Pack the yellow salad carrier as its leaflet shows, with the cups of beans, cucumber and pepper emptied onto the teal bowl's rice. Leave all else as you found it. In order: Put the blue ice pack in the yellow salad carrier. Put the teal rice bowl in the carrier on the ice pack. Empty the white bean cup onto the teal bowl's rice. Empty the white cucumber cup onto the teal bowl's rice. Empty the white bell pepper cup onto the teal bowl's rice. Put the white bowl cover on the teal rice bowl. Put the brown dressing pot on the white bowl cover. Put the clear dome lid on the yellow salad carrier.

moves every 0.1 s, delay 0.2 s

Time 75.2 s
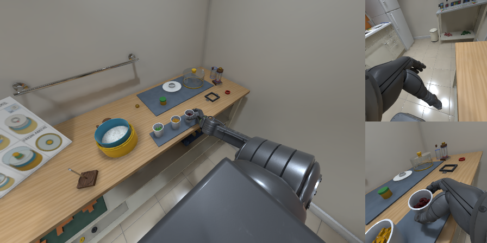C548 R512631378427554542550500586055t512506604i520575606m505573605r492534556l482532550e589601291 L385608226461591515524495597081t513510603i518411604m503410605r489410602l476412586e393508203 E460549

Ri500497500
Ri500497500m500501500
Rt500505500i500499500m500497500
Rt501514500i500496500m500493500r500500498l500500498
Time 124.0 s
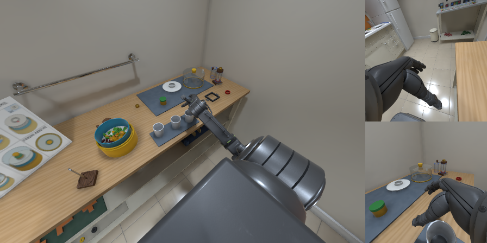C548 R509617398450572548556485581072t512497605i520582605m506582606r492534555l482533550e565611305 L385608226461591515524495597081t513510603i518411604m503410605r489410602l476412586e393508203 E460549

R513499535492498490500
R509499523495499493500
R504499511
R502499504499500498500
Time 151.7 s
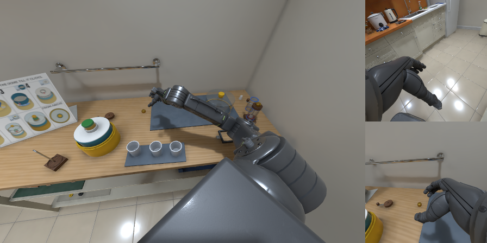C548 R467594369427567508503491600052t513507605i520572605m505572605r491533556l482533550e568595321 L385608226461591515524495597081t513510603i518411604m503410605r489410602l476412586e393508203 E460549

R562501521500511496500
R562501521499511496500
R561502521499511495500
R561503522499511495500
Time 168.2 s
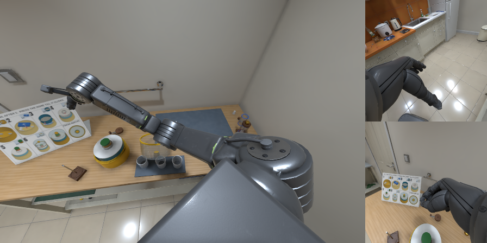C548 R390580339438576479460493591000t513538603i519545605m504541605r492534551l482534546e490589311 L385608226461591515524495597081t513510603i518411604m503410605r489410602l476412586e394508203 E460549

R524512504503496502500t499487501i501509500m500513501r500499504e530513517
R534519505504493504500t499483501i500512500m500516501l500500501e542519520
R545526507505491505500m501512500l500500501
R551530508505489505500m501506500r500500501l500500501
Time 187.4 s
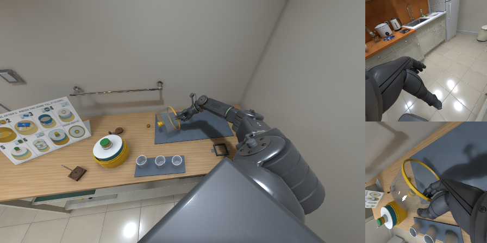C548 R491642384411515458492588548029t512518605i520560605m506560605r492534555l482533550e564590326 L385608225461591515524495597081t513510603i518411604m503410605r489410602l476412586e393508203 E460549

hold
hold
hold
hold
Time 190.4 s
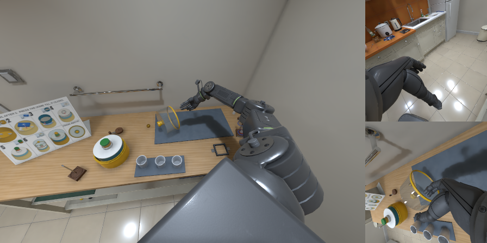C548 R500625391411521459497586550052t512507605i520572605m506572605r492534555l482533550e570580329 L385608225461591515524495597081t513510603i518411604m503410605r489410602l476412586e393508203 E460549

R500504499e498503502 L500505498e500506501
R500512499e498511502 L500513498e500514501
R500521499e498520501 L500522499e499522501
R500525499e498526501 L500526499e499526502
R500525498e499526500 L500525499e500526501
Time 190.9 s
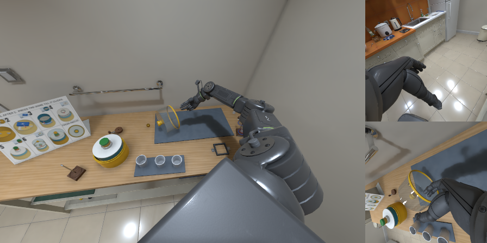C548 R500626391411521459497586550052t512507605i520572605m506572605r492534555l482533550e570580329 L385608226461591515524495597081t513510603i518411604m503410605r489410602l476412586e393508203 E460549

R500519498e500521501 L500520498e501521499
hold
hold
hold
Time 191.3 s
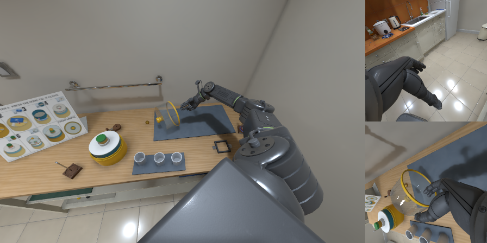C548 R500625391411521459497586550052t512507605i520572605m506572605r492534555l482533550e570580329 L385608225461591515524495597081t513510603i518411604m503410605r489410602l476412586e393508202 E460549

hold
hold
R499499501502500500500
R498498503504499499500
R496495506509498498500
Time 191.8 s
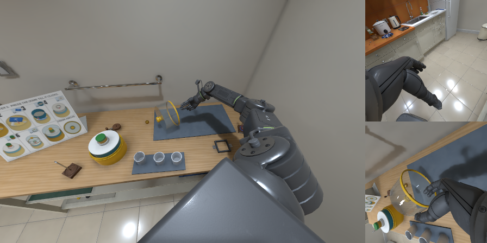C548 R500625391411521459497586551052t512507605i520572605m506572605r492534555l482533550e570580329 L385608225461591515524495597081t513510603i518411604m503410605r489410602l476412586e393508203 E460549

R493493510513496497500
R491490514517495497500
R489489516519495496500 L500500499
R488489517521495496500
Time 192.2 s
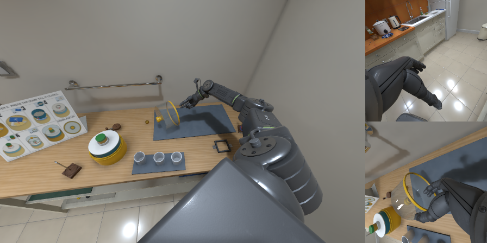C548 R497623396414531458497577564052t512507605i520572605m506572605r492534555l482533550e568579330 L385608225461591515524495597081t513510603i518411604m503410605r489410602l476412586e393508203 E460549

R488489517522494495500
R488489517522495495500
R488489515522496495500
R486490513522497496500
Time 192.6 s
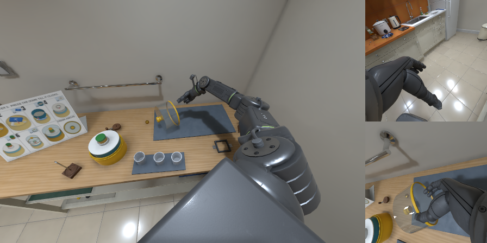C548 R494621402419544462496560580052t512507605i520572605m506572605r492534555l482533550e565578332 L385608225461591515524495597081t513510603i518411604m503410605r489410602l476412586e393508203 E460549

R486490511522498496500
R484491510522500496500
R484491509522501496500
R483491508523502496500
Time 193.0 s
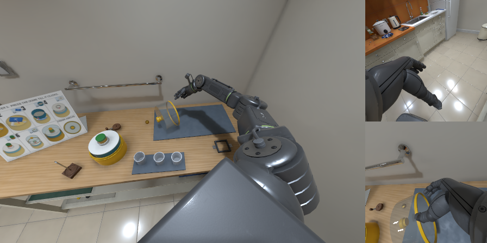C548 R489618407423558473496537593052t512507605i520572605m506572605r492534555l482533550e564578332 L385608225461591515524495597081t513510603i518411604m503410605r489410602l476412586e393508203 E460549

R483491507523501497500
R483491507523501497500
R483492506522501497500
R483492505522502496500
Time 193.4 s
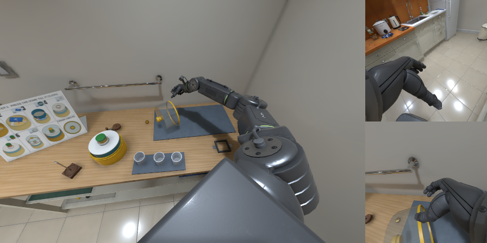C548 R483616411425566492498511599052t512507605i520572605m506572605r492534555l482533550e564578332 L385608225461591515524495597081t513510603i518411604m503410605r489410602l476412586e393508203 E460549

R483493503522503496500
R483495499522504496500
R483496495521505495500
R484498491521507495500
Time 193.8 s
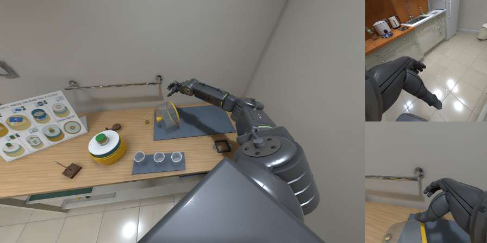C548 R477613413429569512501484599052t512507605i520572605m506572605r492534555l482533550e561582332 L385608225461591515524495597081t513510603i518411604m503410605r489410602l476412586e393508203 E460549

R484498489521509495500e483535484
R485499488521510495500e480536482
R485499488521510494500e476536481
R484500488520510493500
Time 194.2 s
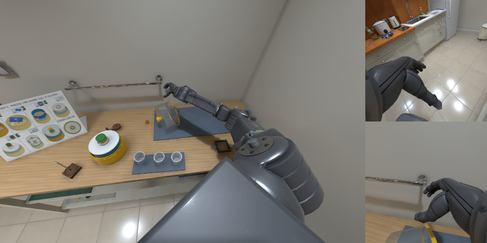C548 R471613411435568535508460591052t512507605i520572605m506572605r492534555l482533550e557593326 L385608225461591515524495597081t513510603i518411604m503410605r489410602l476412586e393508203 E460549

R483500487519510493500
R482500486518511492500
R481500486516513490500
R480500485514514489500
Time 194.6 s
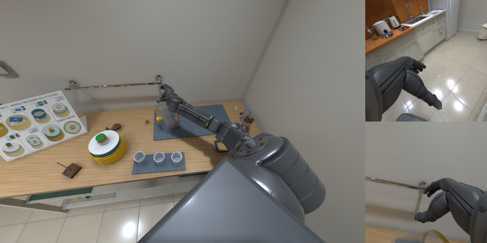C548 R466613408447562557514439578052t512507605i520572605m506572605r492534555l482533550e547604320 L385607225461591515524495597081t513510603i518411604m503410605r489410602l476412586e393508203 E460549

R479500485513514488500
R480499486512513489500
R482499488511512490500
R487499490508509493500
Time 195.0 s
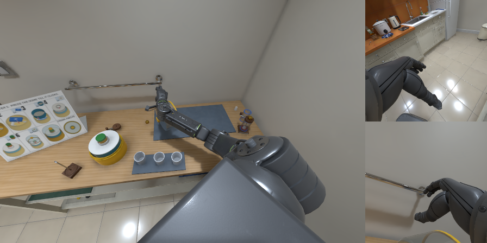C548 R459613403466558574516426565052t512507605i520572605m506572605r492534555l482533550e535609315 L385608226461591515524495597081t513510603i518411604m503410605r489410602l476412586e393508203 E460549

R491499493505506495500
hold
R499499499501502499500
R501499499
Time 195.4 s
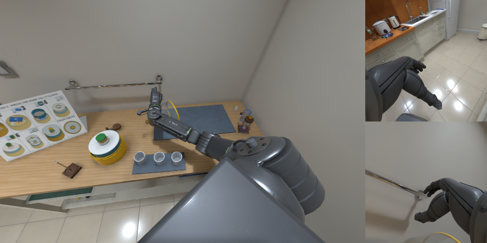C548 R456613401477554581516420558052t512507605i520572605m506572605r492534555l482533550e528610314 L385608225461591515524495597081t513510603i518411604m503410605r489410602l476412586e394508203 E460549

hold
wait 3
R502499500
R502500500
R502500500
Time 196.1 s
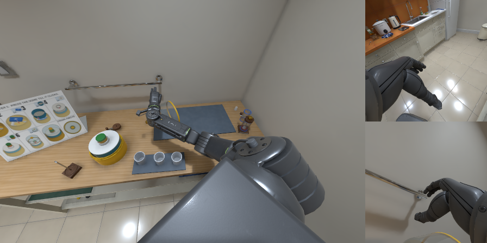C548 R456613401478553581516420557052t512507605i520572605m506572605r492534555l482533550e528610313 L385608225461591515524495597081t513510603i518411604m503410605r489410602l476412586e393508203 E460549

hold
hold
R500500499500501498500
R499501497499502496500
R496502495498503492500
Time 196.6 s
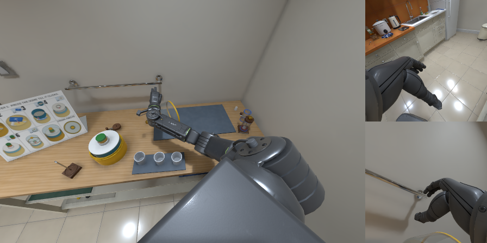C548 R456613401479554582516420557052t512507605i520572605m506572605r492534555l482533550e527610313 L385608225461591515524495597081t513510603i518411604m503410605r489410602l476412586e393508203 E460549

R494504493498505488500
R492506491497507484500
R490507489497509481500e477494499
R489508488496509480500
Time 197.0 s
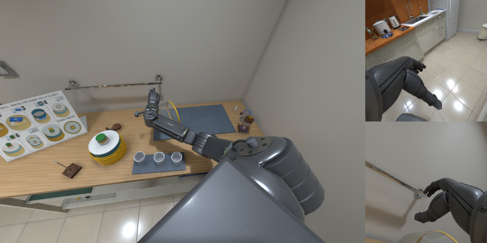C548 R454615399490558581509419558052t512507605i520572605m506572605r492534555l482533550e523610313 L385608225461591515524495597081t513510603i518411604m503410605r489410602l476412586e393508203 E460549

R489508489496509480500
R490509489496509480500
R490509489496509479500
R492509489495508480500
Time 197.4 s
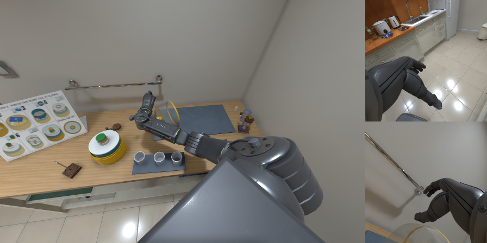C548 R451618396514561578496422562052t512507605i520572605m506572605r492534555l482533550e514607312 L385608225461591515524495597081t513510603i518411604m503410605r489410602l476412586e393508203 E460549

R494510489493506480500
R496512490492504480500
R498514491490502480500
R500514491489501480500
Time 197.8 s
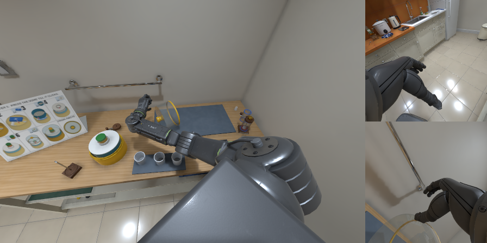C548 R449622392535560572482429568052t512507605i520572605m506572605r492534555l482533550e506605310 L385608225461591515524495597081t513510603i518411604m503410605r489410602l476412586e394508203 E460549

R501515491488500481500
R501515491489500481500
R501515491489500481500
R501515490488500480500
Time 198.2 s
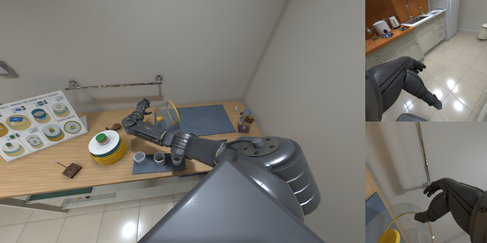C548 R449628388552558562466447578052t512507605i520572605m506572605r492534555l482533550e503603309 L385608225461591515524495597081t513510603i518411604m503410605r489410602l476412586e394508203 E460549

R501516490488500480500
R502517491488500481500
R503517491488499482500
R505519491488499482500
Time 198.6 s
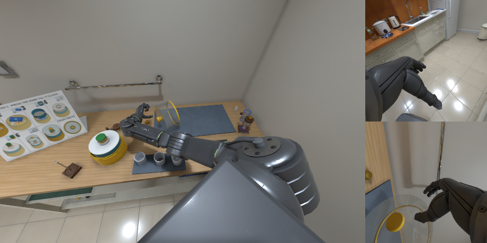C548 R449633385564553555456466583052t512507605i520572605m506572605r492534555l482533550e498601307 L385608225461591515524495597081t513510603i518411604m503410605r489410602l476412586e394508203 E460549

R507522491488498483500e490490500
R509523492489498484500e493491502
R510521493490498487500e495493503
R509516495492498491500e496496501
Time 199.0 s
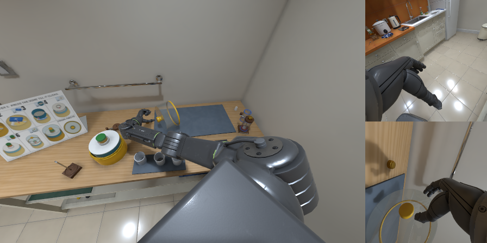C548 R451641382574545550450488586052t512507605i520572605m506572605r492534555l482533550e495599307 L385608225461591515524494597081t513510603i518411604m503410605r489410602l476412586e394508203 E460549

R507510497494499494500e497497500
R504505498e497497499
Re497497499
hold
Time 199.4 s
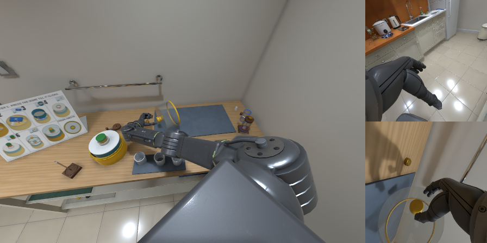C548 R453646381577542547448500585052t512507605i520572605m506572605r492534555l482533550e494598307 L385608225461591515524495597081t513510603i518411604m503410605r489410602l476412586e394508203 E460549

hold
hold
R504500501
R506501502
R511503504500499500500
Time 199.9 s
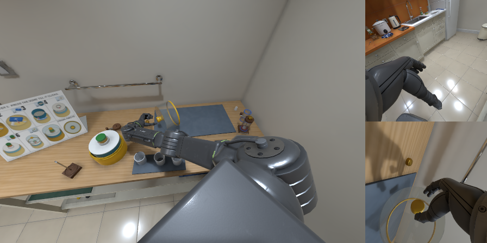C548 R454646381577542547448500585052t512507605i520572605m506572605r492534555l482533550e494598307 L385608225461591515524495597081t513510603i518411604m503410605r489410602l476412586e394508203 E460549

R514504506
R515505506
R513505505t500503500i500498500m500497500
R509503504t500505500i500496500m500495500
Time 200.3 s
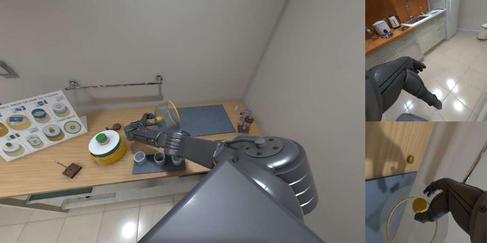C548 R457647383577542548447500585052t512507605i520572605m506572605r492534555l482533550e498600308 L385608225461591515524495597081t513510603i518411604m503410605r489410602l476412586e394508203 E460549

R506502502i500496500m500495500
Rt500504500i500495500m500495500
Rt500504500i500495500m500495500
R502499500t500504500i500495500m500495500
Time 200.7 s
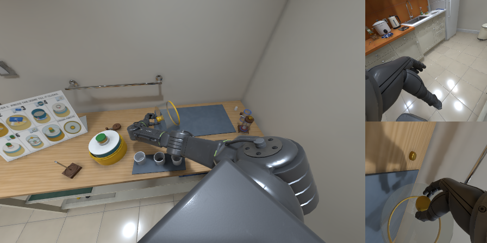C548 R459649384577542548447500585042t512512605i520567606m506566605r492534555l482533550e499601309 L385608225461591515524495597081t513510603i518411604m503410605r489410602l476412586e394508203 E460549

Rt500504500i500495500m500495500
Rt500499500i500494500m500495500
Rt500499500i500494500m499500500
Ri500494500m500501500
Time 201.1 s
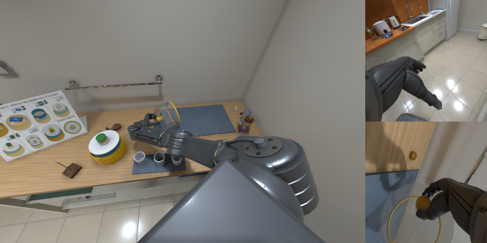C548 R459649384577542548447500585034t513514605i520560606m506561605r492534555l482533550e499601309 L385608225461591515524495597081t513510603i518411604m503410605r489410602l476412586e394508203 E460549

Ri500496500
Rt501513498i499495498m500494498r500500499l500500499
Rt501522495i499492497m500490497r500500497l501500498
Rt502524494i498490497m500489497
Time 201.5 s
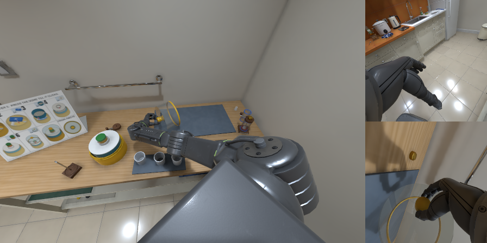C548 R459649384577542548447500585033t513513605i520557606m505560605r492534555l482533550e499601309 L385608225461591515524495597081t513510603i518411604m503410605r489410602l476412586e394508203 E460549

Rt502526493i498487496m499489496l501500498
Ri498486496m499488496r500500498l500500498
R502498499500500501500r500500498
R503497500499500502500r500500498l500500498
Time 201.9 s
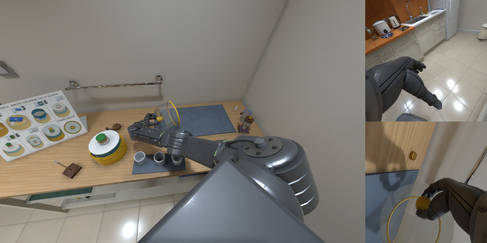C548 R459649384577542548447500585030t513516604i520557605m505559605r492534552l482533547e499601309 L385608225461591515524495597081t513510603i518411604m503410605r489410602l476412586e394508203 E460549

R504496501498500503500
R506493502497500505500r500500498l501501498
R509490504496500507500
R512486506494500510500
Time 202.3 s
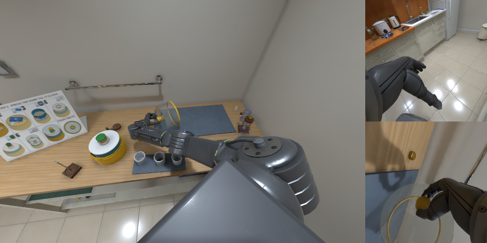C548 R460647384575547547447500585030t513516605i520557605m505559605r492534550l482534545e502602310 L385608225461591515524495597081t513510603i518411604m503410605r489410602l476412586e394508203 E460549

R515484508492500512500t501526492r500501498l500500498
R517482509491500514500t501528492m500488496
R518482509491500515500t502531490i498484495m500486495e526507506
R518483510491500515500t502534488i498483494m500484494r500501499l500501499e522507502
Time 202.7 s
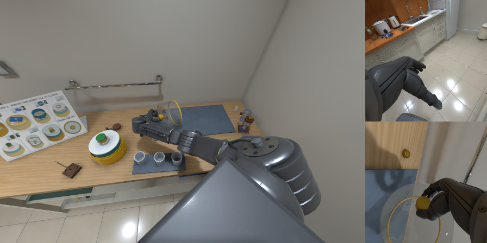C548 R464643387568559543447500585029t513516604i520557605m505559605r492535548l482534543e512605313 L385608225461591515524494597081t513510603i518411604m503410605r489410602l476412586e394508203 E460549

R519484511491500515500t503535486i498482493e520506502
R520486511491501514500
R521487511491501515500m499483493r499501500
R521489512491500515500
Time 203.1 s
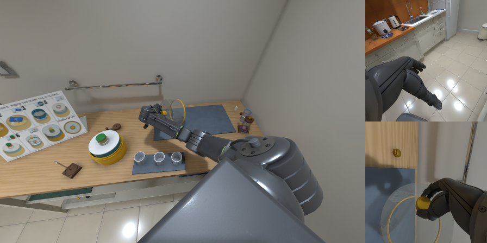C548 R469638390556575535447500585029t512516604i521556605m506559605r492535547l482535542e521607314 L385608225461591515524495597081t513510603i518411604m503410605r489410602l476412586e393508203 E460549

R521490513491500515500
R521491512491500515500t503532489i496485495m500485494
R522492512491500515500t503530490
R522494512491500515500t503527492i497487496m499487496e521494509
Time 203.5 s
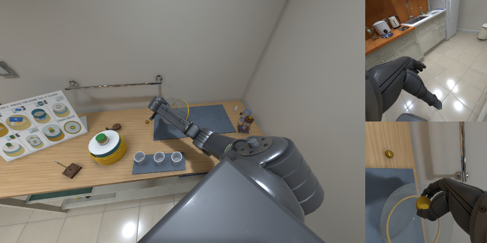C548 R477635395539589524447500585029t512516604i520557605m506559605r491536547l482535542e528607316 L385608225461591515524495597081t513510603i518411604m503410605r489410602l476412586e393508203 E460549

R522495513491500514500t503525493i498487496m499488496
R522496513491500514500
R522497513491500515500
R522498512491500515500
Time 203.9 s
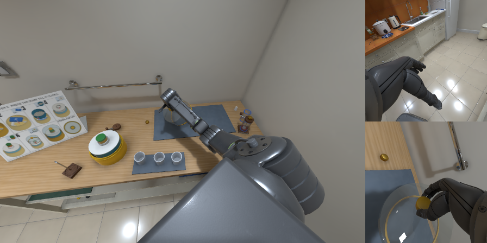C548 R483634399522597514447500585029t513516604i520557605m505559605r491536547l482535542e535606319 L385608225461591515524495597081t513510603i518411604m503410605r489410602l476412586e393508203 E460549

R522499512491500515500t502529491i498485496m500487495
R522501512491500515500t503532489i498484495m500485494
R522502512491501515500t503535487i498482494m499483493
R522504512491501515500i498482493
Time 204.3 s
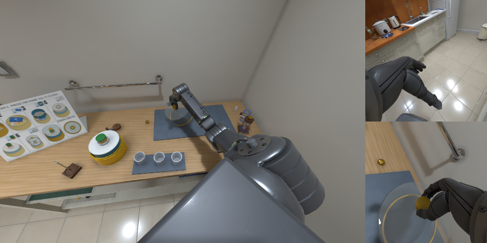C548 R489634403506600504447500585029t513516604i520557605m506559605r491536547l482535542e540604320 L385608225461591515524495597081t513510603i518411604m503410605r489410602l476412586e393508203 E460549

R522505512491500515500
R521506511491500514500
R519507511492500514500
R518508510492500513500
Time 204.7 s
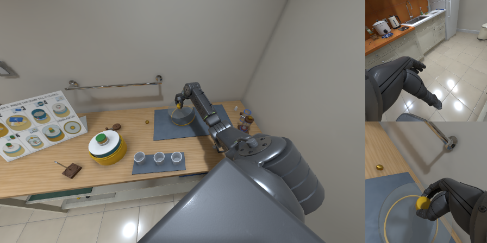C548 R496637407488599492447500585029t512516604i520556605m504558605r491536547l482535542e542602323 L385608225461591515524495597081t513510603i518411604m503410605r489410602l476412586e393508203 E460549

R516508509493500512500
R514507507494500510500
R512506506495500509500
R510505504495501507500
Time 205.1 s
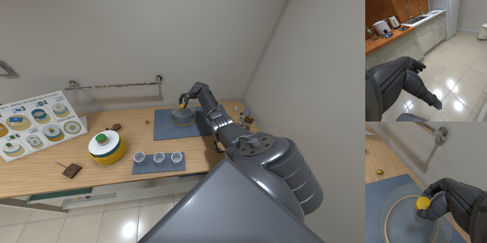C548 R502640410473595483447500585029t512516604i520556605m504558605r491536547l482535542e542597326 L385608225461591515524495597081t513510603i518411604m503410605r489410602l476412586e393508203 E460549

R508503503496501506500
R505502501498500504500
R503501500499500502500
hold
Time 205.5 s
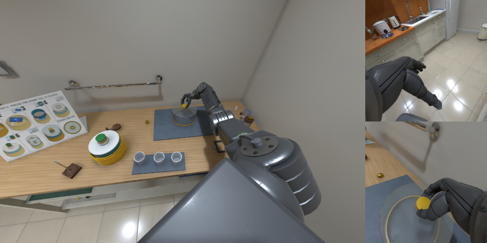C548 R504641412465591478447500585029t512516604i520556605m504558605r491536547l482535542e541593330 L385608225461591515524495597081t513510603i518411604m503410605r489410602l476412586e393508203 E460549

hold
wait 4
R500499497
hold
R500498498
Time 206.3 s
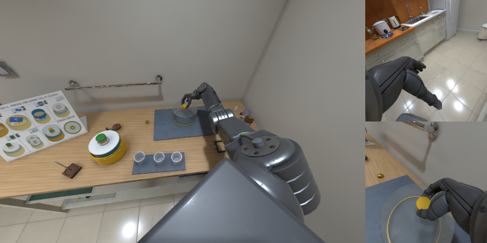C548 R504642412465591478447500585029t512516604i520556605m504558605r491536547l482535542e541592330 L385608225461591515524495597081t513510603i518411604m503410605r489410602l476412586e393508203 E460549

hold
hold
R500499498500500501500
hold
R501498498
